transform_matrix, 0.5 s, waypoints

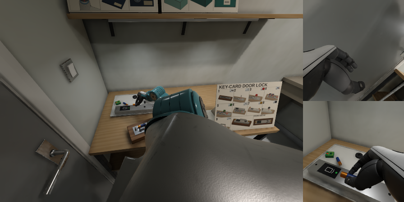R 313 -570 920, 53 21 -82, 38 -93 1, 2, tips 16 34 124, 16 58 125, 6 45 63. L 117 267 790, 34 -92 -18, -94 -35 -1, 38, tips 15 -20 124, 21 -74 125, 4 -74 125. Base. Head -76 40. Camera 81 -82 1396, 19 -74 -65, -97 -25 0
right matrix: 0.760 0.375 0.531 0.313 0.313 -0.927 0.207 -0.570 0.570 0.009 -0.822 0.920; gripper: 0.002; thumb: 0.016 0.034 0.124; index: 0.016 0.058 0.125; middle: 0.006 0.045 0.063
left matrix: 0.056 -0.938 0.342 0.117 -0.168 -0.347 -0.923 0.267 0.984 -0.006 -0.177 0.790; gripper: 0.038; thumb: 0.015 -0.020 0.124; index: 0.021 -0.074 0.125; middle: 0.004 -0.074 0.125
base: 0.000 0.000 0.000
head: -1.321 0.707

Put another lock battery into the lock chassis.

right matrix: 0.659 0.595 0.460 0.206 0.488 -0.804 0.340 -0.491 0.572 0.000 -0.820 0.909; gripper: 0.000; thumb: 0.017 0.046 0.120; index: 0.017 0.048 0.122
left matrix: 0.056 -0.938 0.341 0.117 -0.168 -0.346 -0.923 0.267 0.984 -0.006 -0.177 0.790; gripper: 0.039; thumb: 0.015 -0.019 0.124
